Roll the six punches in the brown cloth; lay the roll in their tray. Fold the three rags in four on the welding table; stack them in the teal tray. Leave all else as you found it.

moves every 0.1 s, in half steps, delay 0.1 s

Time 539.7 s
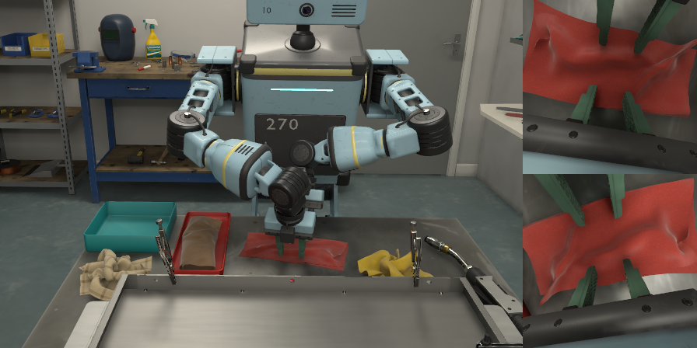C521 R520661536508594534597500477040e456594563 L524662555490593464403499524040e602589557

L501506502
hold
hold
hold
R500508500500500500490 L502504499502500499490
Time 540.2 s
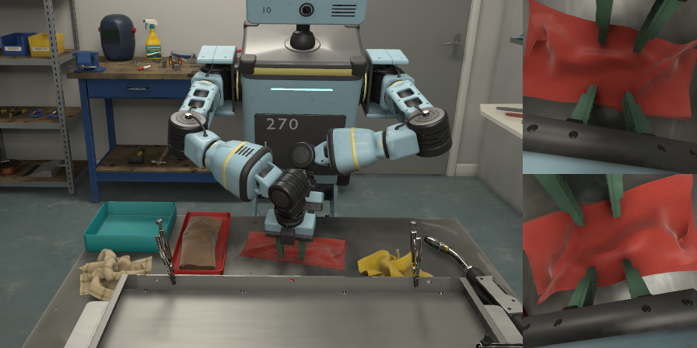C521 R520662536508594534597500477040e457594563 L524663555490593464403499524040e602590558

hold
hold
hold
R500508500500500500490 L500504500499500498490
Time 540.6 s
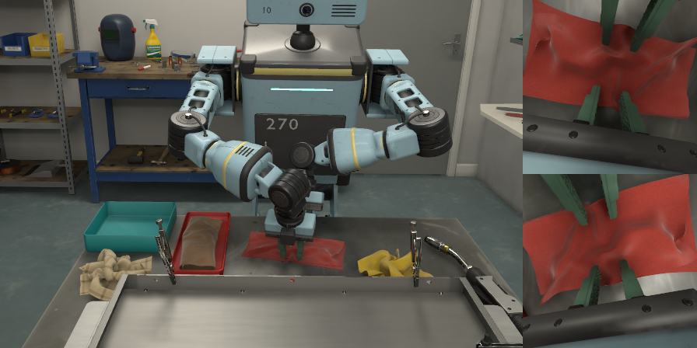C521 R520662536508594534597500477030e457595563 L524663555490593464403499524030e602590558

hold
hold
hold
R498508501500500500490 L502504499503500501490
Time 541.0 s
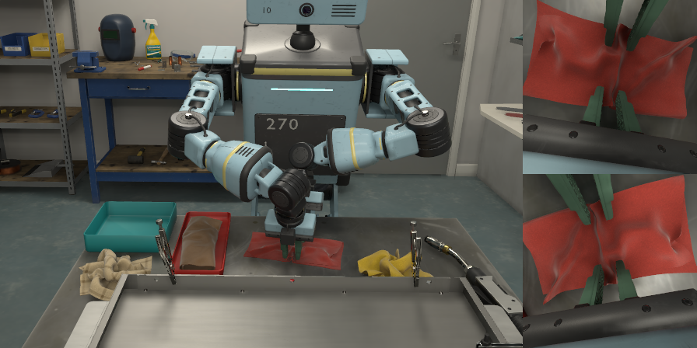C521 R520662536508594534597500477020e457595563 L524663555491592463403500524020e602590557

hold
hold
hold
R497508499500500500495 L500504500499500498495
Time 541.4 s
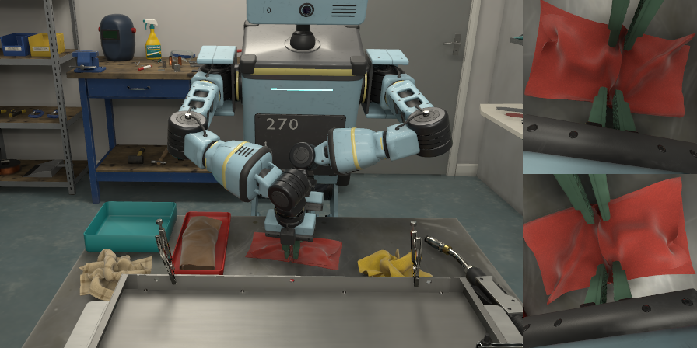C521 R520662536508594534597500477011e457595563 L524663555490593464403499524011e602590557

R497508499500500500495 L500504500499500498495
L501506502
hold
hold
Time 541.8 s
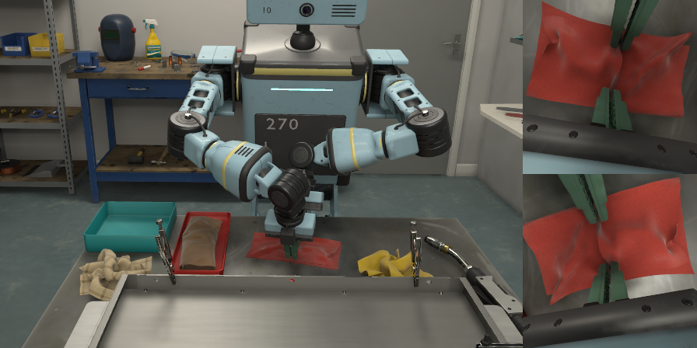C521 R520662536508594534597499477005e456595563 L524663555490592463403500524005e602590557

R497508499501500502490
hold
hold
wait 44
R497500499 L501498502
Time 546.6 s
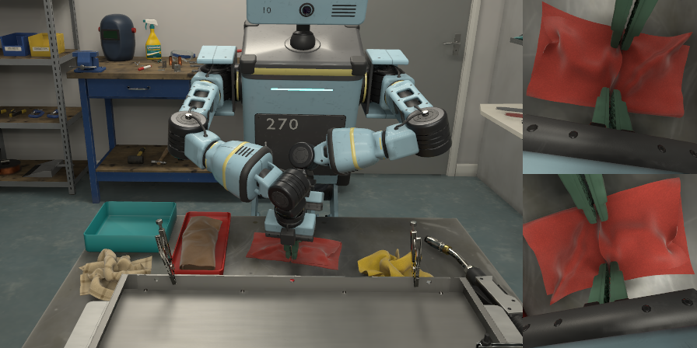C521 R520662536508594534597500477004e457595563 L524663555490592463403500524005e602590557

R497492499 L501488502
R499480498 L500478500
R501468497 L501470502
R500462500 L501464502
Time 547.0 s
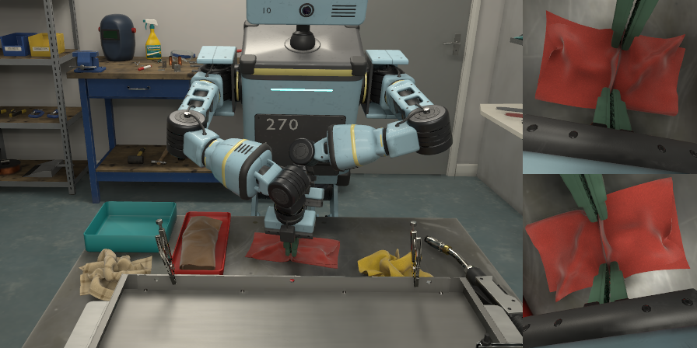C521 R520659536508594534597500477004e456594563 L524659555491593463403499524003e602588557

R500462500e495472498 L501460502502500499495
R499462498 L500458500
R499460498 L501460502
R499460498 L501460502500498500500
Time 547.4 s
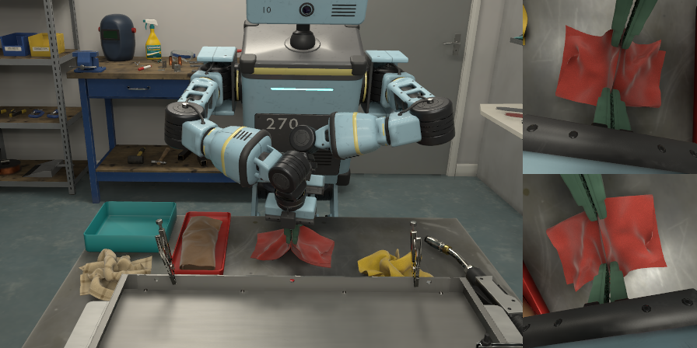C521 R520650536508594534597500477004e455588562 L524650555491593464403500524002e603583557

R501458497 L503460501
R503456496500498500500 L504456503500498500500
R507456496500496500500 L504456503500496500500
R510458497498494501500 L504456503500494500500
